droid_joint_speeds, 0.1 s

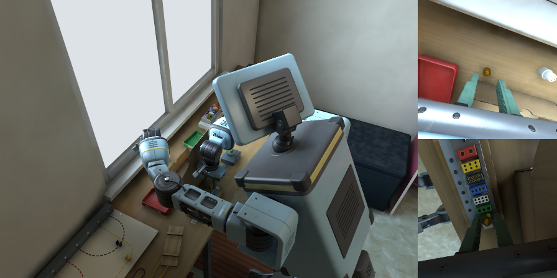R joints 115 13 -93 107 84 -87 0, 408 13 842, 1 1 -100, 100 7 1, 25. L joints 115 8 -88 50 86 -89 53, 649 84 849, -1 0 -100, 20 -98 0, 34. Torso joints 366. Base. Camera -113 770 1941, 43 -61 -67, -82 -57 -1

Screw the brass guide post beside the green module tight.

[0.00, 0.01, 0.03, -0.01, 0.04, -0.01, -0.39, 0.78, 0.00, 0.00, 0.00, 0.00, 0.00, 0.00, 0.00, 0.69, 0.000, 0.000, 0.000, 0.00]
